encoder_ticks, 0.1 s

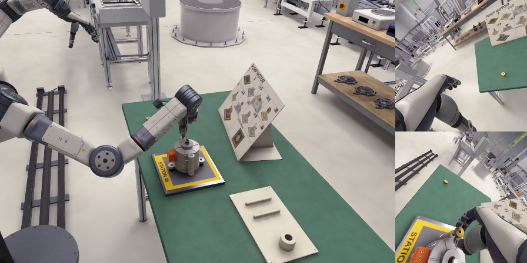R joints 47 54 -12 74 80 -94 -48, 579 -460 1011, 2 -2 -100, 65 76 0, 18, tips 15 30 124, 24 64 125, 6 63 125, -10 42 56, -22 42 51. L joints 116 34 -79 110 83 -98 74, 496 85 1226, 0 0 -100, -100 0 0, 96, tips 15 12 123, 21 -106 124, 4 -106 125, -13 -107 122, -28 -104 102. Torso joints 693. Camera -127 -1220 1714, 60 58 -56, 71 -70 4
2586,2657,1909,2888,2960,983,1500,18,15,30,124,24,64,125,6,63,125,-10,42,56,-22,42,51,3368,2439,1151,3297,2993,937,2892,96,15,12,123,21,-106,124,4,-106,125,-13,-107,122,-28,-104,102,693

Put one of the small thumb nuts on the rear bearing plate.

2571,2663,1916,2908,2958,997,1500,4,17,42,121,23,56,123,6,59,123,-11,42,56,-21,41,52,3368,2438,1150,3297,2993,937,2892,96,15,12,123,21,-106,124,4,-106,125,-13,-107,122,-28,-104,102,693
